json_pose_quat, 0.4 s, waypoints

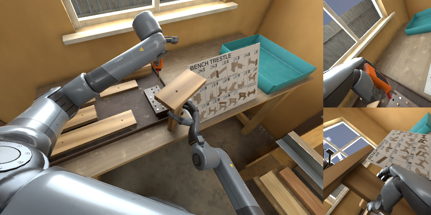R 489 65 1005, 38 93 2, 93 -38 1, 63, tips 17 8 124, 27 87 125, 6 87 125, -16 88 121. L 667 203 1093, 4 -1 -100, -97 -22 -4, 35, tips 18 -19 123, 26 -71 125, 6 -71 125, -14 -63 121. Base. Camera 120 22 1499, 57 17 -80, 29 -96 0
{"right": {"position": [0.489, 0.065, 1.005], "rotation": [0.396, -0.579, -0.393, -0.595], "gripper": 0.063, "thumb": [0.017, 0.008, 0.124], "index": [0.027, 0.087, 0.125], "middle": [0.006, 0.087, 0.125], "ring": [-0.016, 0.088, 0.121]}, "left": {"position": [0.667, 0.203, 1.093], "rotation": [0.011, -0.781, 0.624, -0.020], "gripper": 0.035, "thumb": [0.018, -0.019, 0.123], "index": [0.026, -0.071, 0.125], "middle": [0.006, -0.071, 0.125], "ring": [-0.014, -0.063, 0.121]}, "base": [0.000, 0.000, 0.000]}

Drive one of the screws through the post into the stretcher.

{"right": {"position": [0.488, 0.064, 0.999], "rotation": [0.397, -0.585, -0.393, -0.588], "gripper": 0.048, "thumb": [0.021, 0.055, 0.111], "index": [0.028, 0.059, 0.122], "middle": [0.005, 0.070, 0.122], "ring": [-0.020, 0.081, 0.121]}, "left": {"position": [0.632, 0.194, 1.174], "rotation": [0.009, -0.726, 0.687, -0.018], "gripper": 0.021, "thumb": [0.023, -0.060, 0.108], "index": [0.023, -0.040, 0.113], "middle": [0.006, -0.053, 0.118]}}
